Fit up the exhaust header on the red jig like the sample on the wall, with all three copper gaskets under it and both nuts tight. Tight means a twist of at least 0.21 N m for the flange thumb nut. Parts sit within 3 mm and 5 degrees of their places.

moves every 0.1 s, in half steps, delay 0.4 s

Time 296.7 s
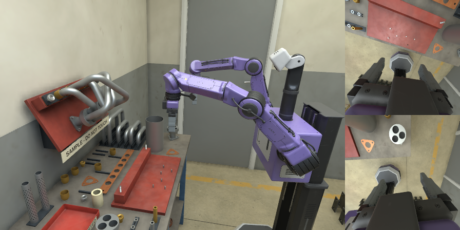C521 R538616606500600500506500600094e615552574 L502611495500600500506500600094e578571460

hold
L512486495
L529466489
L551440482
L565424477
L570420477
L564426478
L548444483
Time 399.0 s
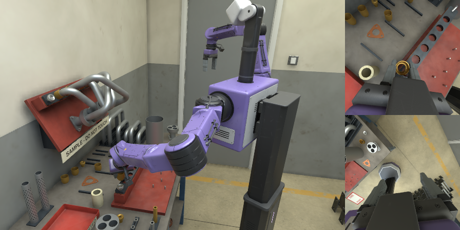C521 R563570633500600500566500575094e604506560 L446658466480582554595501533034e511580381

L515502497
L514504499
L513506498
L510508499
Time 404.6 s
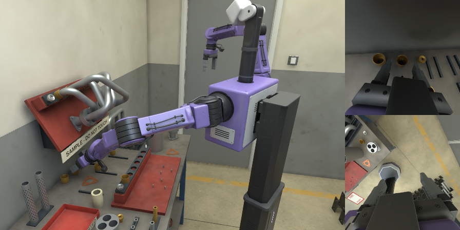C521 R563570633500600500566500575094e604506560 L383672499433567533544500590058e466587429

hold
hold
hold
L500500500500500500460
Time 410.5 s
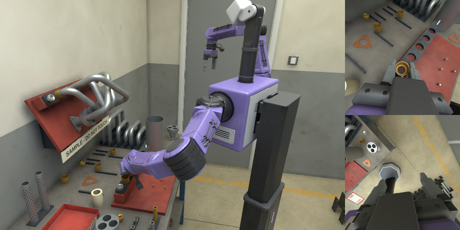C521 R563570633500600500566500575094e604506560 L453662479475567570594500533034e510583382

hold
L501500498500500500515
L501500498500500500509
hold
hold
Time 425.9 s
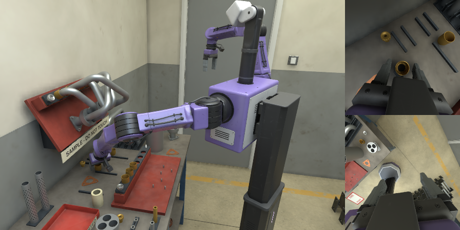C521 R563570633500600500566500575094e604507560 L404679512468582548583500556058e464584433

L500500500500500500490
hold
hold
hold
hold
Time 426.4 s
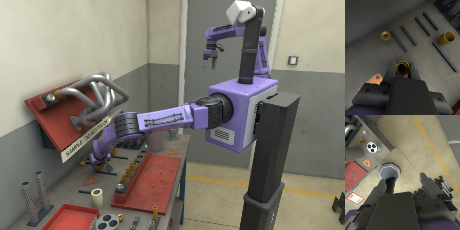C521 R563570633500600500566500575094e604507560 L404679512468582548583500556034e464584433

Re499486502 L500488500e499486502
L503476499e500480496
L513464498e502474485
L531458494
L559450492500506500500
L589446488501512498500
L612444484501518498500
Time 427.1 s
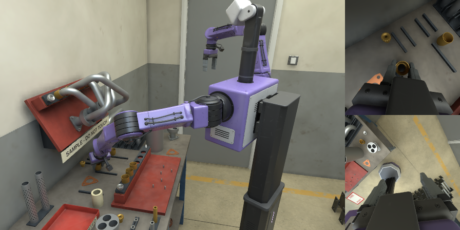C521 R563569633500600500566500575094e604506560 L404677512468582548583500556034e464583433

L626444483501522498500
L633448482501524498500
L636452481500526500500
L635456483500526500500
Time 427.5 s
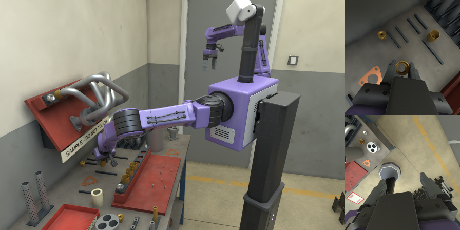C521 R563570633500600500566500575094e604506560 L414670511469582549585500553034e466578426

L630462483499524502500
L608474486500518500500
L584488489500512500500
L550496493
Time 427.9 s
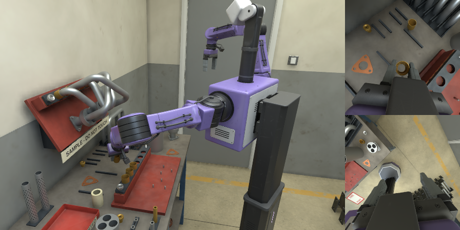C521 R563570633500600500566500575094e604506560 L434662507476582552591500542034e473576412

hold
hold
L503500499
hold
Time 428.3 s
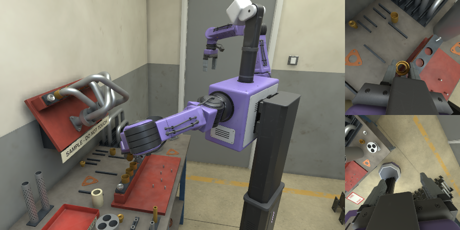C521 R563570633500600500566500575094e604506560 L450658505480582554594501534034e480578402

hold
hold
L503500499
L507500499
L510502499
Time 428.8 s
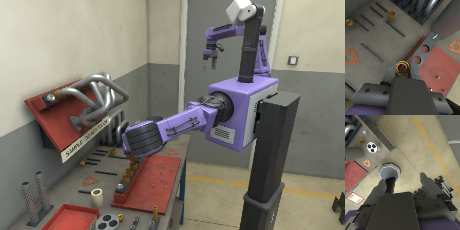C521 R563570633500600500566500575094e604506560 L452658505481582554594500533034e481579401

L513502498
L515502497
L515502497
L515502497
L515502497498500499500
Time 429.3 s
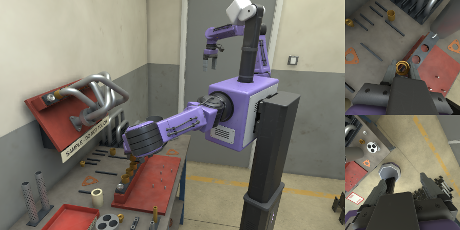C521 R563570633500600500566500575094e604506560 L453658505481582554594500533034e481579400

L515502497
L514502499
L513504498
L513506498
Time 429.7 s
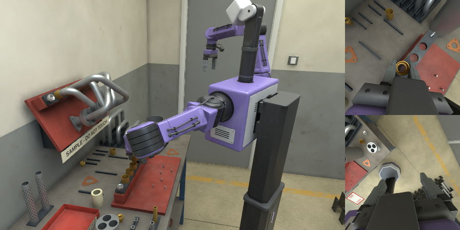C521 R563570633500600500566500575094e604506560 L455658504481582554594500533034e482579400

L508510498
L505512498
L503512499
L503512499
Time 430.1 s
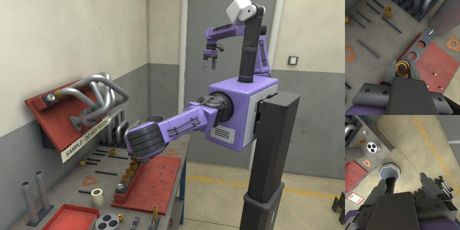C521 R563570633500600500566500575094e604506560 L457659504481582554594500533034e482579399

L500514500
L500514500
L500512500
hold
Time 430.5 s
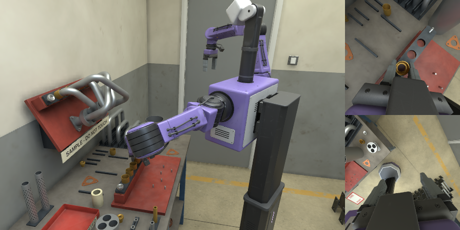C521 R563570633500600500566500575094e604506560 L458661504481582554594500533034e482579400

hold
hold
L500500500500500500500
hold
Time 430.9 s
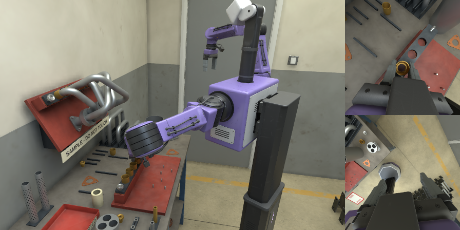C521 R563570633500600500566500575094e604506560 L458662504481582554594500533034e481579401

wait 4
L500500500498500499514
L501500498498500499509
hold
hold
L500500500
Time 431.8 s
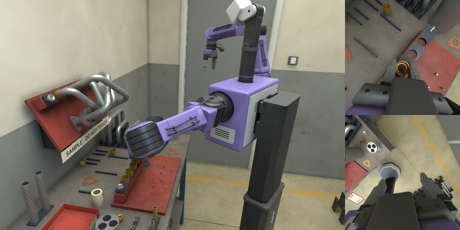C521 R563570633500600500566500575094e604506560 L458662504481582554594500533034e482579400

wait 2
L500476500
L501450498499502502500
L496426498493506508500
L491418495485510515500
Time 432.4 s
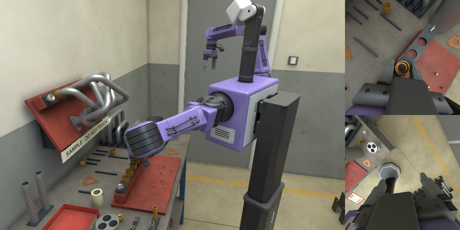C521 R563570633500600500566500575094e604506560 L458663504481582554594500533043e481579400

L481428497477516521500
L471444498472520526540
L460464498467524527540
L453478499466526529531
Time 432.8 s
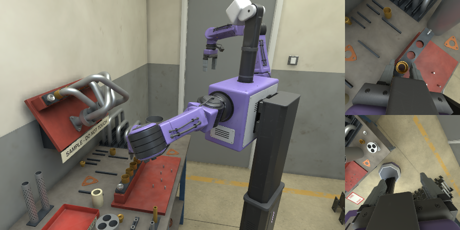C521 R563570633500600500566500575094e604506560 L458655503480583553595503531043e484579398

L446490498464526528500
L445500497464526528500
L445506497463526525500
L446512498461526524500
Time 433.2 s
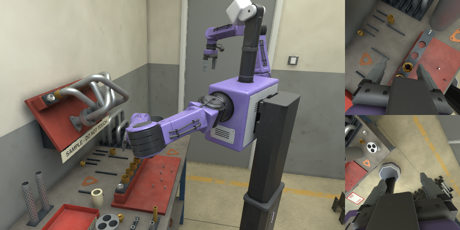C521 R563570633500600500566500575094e604506560 L453647503474587542596519519088e483578399

L446516498462526523500
L447520496462526523500
L448522494461526522500
L449524493461526522500
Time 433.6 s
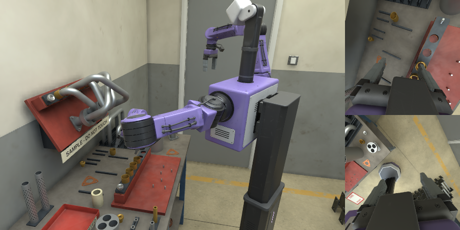C521 R563570633500600500566500575094e604506560 L446646502467589531594534503088e477575405

L451526494459526521500
L454530493460526519500
L456532492458526518500e475498557
L458534493459526516500e477502558
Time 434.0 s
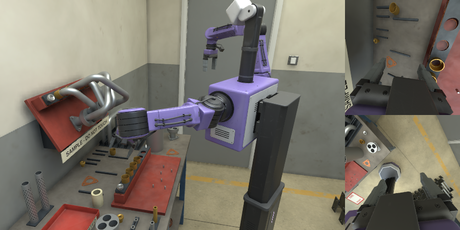C521 R563570633500600500566500575094e604506560 L437650502459590516587544479088e472572414

L459534491457526515500e479504559
L459534491457524515500e481506560
L460534489457524513500e483506559
L458534488457524513500
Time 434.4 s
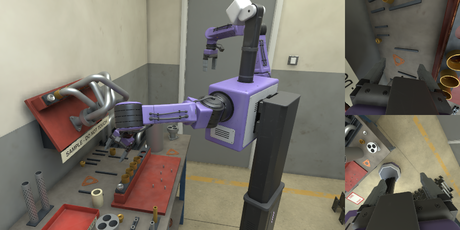C521 R563570633500600500566500575094e604506560 L429654501451587503578545457088e467571423

L459534487455524512500
L459534487455524512500
L460534485454524509500
L460532485454522509500
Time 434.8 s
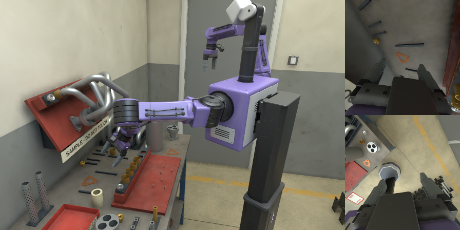C521 R563570633500600500566500575094e604505560 L423660499444582490567539437088e464571432

L460532482453522506500
L460532482456520505500
L457534479459518505500
L457536479468514505500e502530538
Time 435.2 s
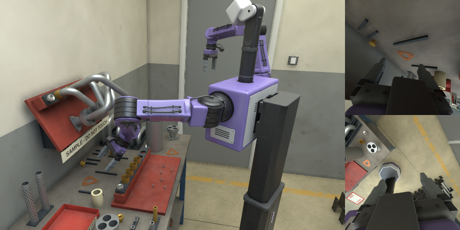C521 R563570633500600500566500575094e604506560 L417665497438576480557526422088e462573442

L468526484478508502500e502526526
L482516490e501518510
hold
hold
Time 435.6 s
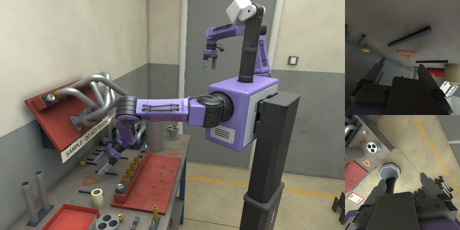C521 R563570633500600500566500575094e604506560 L409671494432566468547506412088e462576451

hold
hold
hold
L490506492
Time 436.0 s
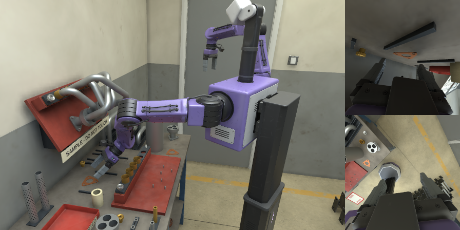C521 R563570633500600500566500575094e604506560 L406674493431564466544500410088e462579454

L482510488
L476516482
L476518485
L477520487
L479522488
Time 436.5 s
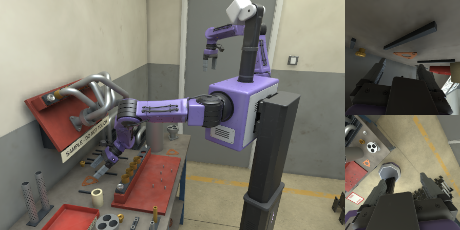C521 R563570633500600500566500575094e604506560 L406674492431564466544500410088e462580454

L476520489502500501500
L479520488
L484514491
hold
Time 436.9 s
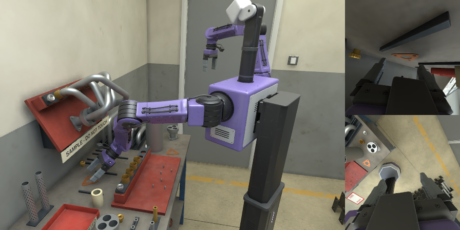C521 R563570633500600500566500575094e604506560 L402677490431564465545500411088e462581455

hold
hold
hold
L500502500
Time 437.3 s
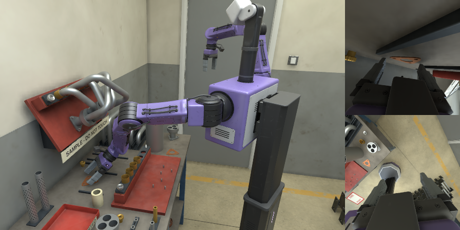C521 R563570633500600500566500575094e604506560 L399680488431564466545500411088e462583456

L500504500
L500508500
L500508500
L500510500
L500510500
L500500500
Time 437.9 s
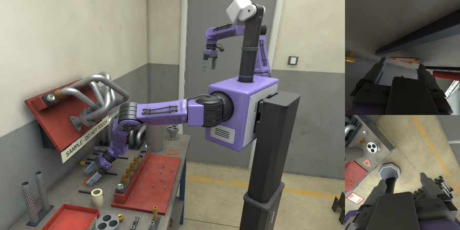C521 R563570633500600500566500575094e604506560 L398680488431564466545501411088e463584456

hold
hold
hold
hold
